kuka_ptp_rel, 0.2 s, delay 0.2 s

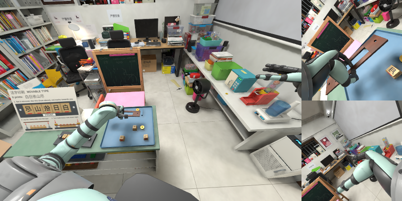R joints 34 56 0 129 63 -69 135, 511 -206 470, 51 85 -16, 86 -52 -3, 81, tips 13 -10 103, 18 89 104, 3 90 105. L joints 4 42 -5 123 51 -103 77, 417 354 108, 0 0 -100, -93 -36 0, 2, tips 14 -28 90, 15 -48 92, 6 -38 53. Torso joints 289. Base. Camera 114 29 641, 66 26 -70, 35 -94 -3

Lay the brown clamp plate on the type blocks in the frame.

R: PTP_REL {A1 0.07, A2 -0.06, A3 -0.09, A4 -0.15, A5 -0.03, A6 0.06, A7 -0.10}
L: PTP_REL {A1 -11.33, A2 3.08, A3 9.23, A4 0.10, A5 3.48, A6 9.74, A7 -9.20}
L: GRIP(0.0)
